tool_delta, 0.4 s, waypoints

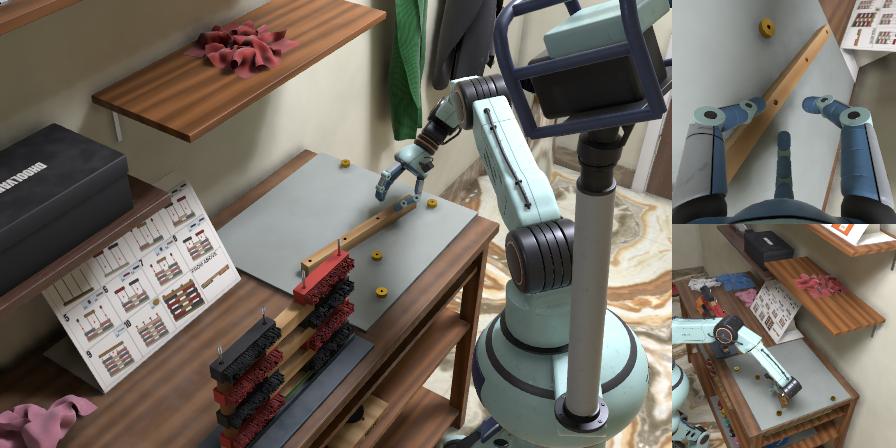R 117 1203 1649, -59 65 -48, -79 -37 49, 48, tips 0 -32 146, 28 16 146, -28 16 146. Base. Camera 1289, 0 61 79, 100 1 0

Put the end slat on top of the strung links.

R536518533521449526504t500498500i502501500m498501500 B500500500
